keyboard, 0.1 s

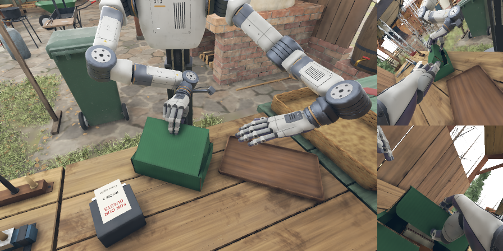R -50 467 510, -18 74 -65, -19 -67 -72, 47, tips 15 15 124, 24 78 125, 6 77 125, -10 41 62, -21 40 55. L 244 448 423, -11 99 2, 98 11 -18, 29, tips 56 -104 74, 27 -143 97, 4 -153 102, -18 -145 97, -40 -123 86. Base. Camera 605, -1 66 75, 100 2 0

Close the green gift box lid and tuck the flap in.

R> f5 w3 k1 x17 thumb 1 2 0 L> x1
